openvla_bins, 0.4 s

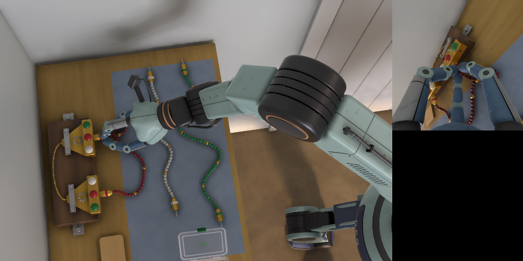R -194 11 1316, -87 26 43, 48 19 86, 3, tips 0 -7 142, 10 5 147, -8 5 147. Base. Camera 1299, 1 -30 -96

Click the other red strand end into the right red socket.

130 128 128 128 128 128 92 128 128 128 128 128 128 128 128 128 128 128 128
